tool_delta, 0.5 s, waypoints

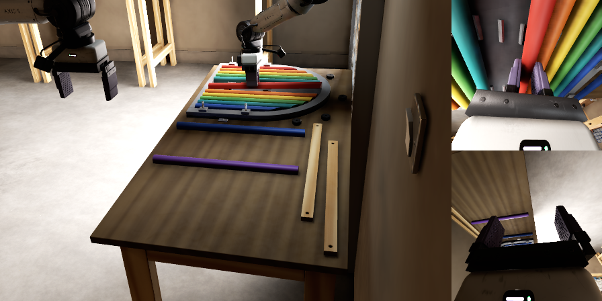R -310 371 910, 0 100 0, -97 0 24, 94. L 60 619 1522, 1 99 -16, -24 -15 -96, 21. Base. Camera 669, -3 50 86, 100 6 0

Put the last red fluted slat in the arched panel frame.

R500500500 L493500508500499500479 B500500500
